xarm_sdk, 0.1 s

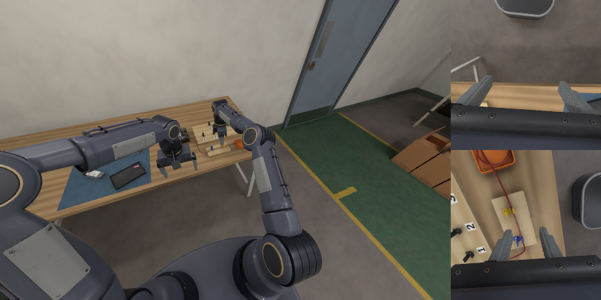R 685 -200 120, -1 0 -100, -99 11 1, 44. L 444 42 234, 0 0 -100, 0 100 0, 110. Camera 50 -24 746, 65 -21 -74, -30 -95 0
right.set_servo_cartesian([684.5, -199.7, 119.8, 179.3, 0.1, -96.3])
right.set_gripper_position(342)
left.set_servo_cartesian([444.2, 41.8, 233.9, 180.0, 0.0, -180.0])
left.set_gripper_position(850)

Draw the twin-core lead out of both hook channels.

right.set_servo_cartesian([705.9, -194.5, 99.8, 180.2, -0.2, -88.8])
left.set_servo_cartesian([444.3, 41.7, 233.8, 180.0, 0.0, -180.0])
